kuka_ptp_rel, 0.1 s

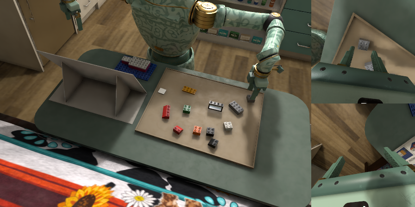R joints 139 74 -90 124 -120 134 -157, 455 -332 184, 0 0 -100, 35 94 0, 110. L joints 117 117 -89 113 129 -115 -27, 334 579 61, 0 -2 -100, 88 47 -1, 48. Torso joints 91. Base. Camera 1272 590 957, -56 -31 -77, -50 87 2

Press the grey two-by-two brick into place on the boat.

R: PTP_REL {A1 0.05, A2 0.05, A3 0.04, A4 0.12, A5 0.02, A6 0.05, A7 0.05}
L: PTP_REL {A1 0.04, A2 0.21, A3 -0.09, A4 -0.12, A5 -0.10, A6 0.11, A7 -0.38}
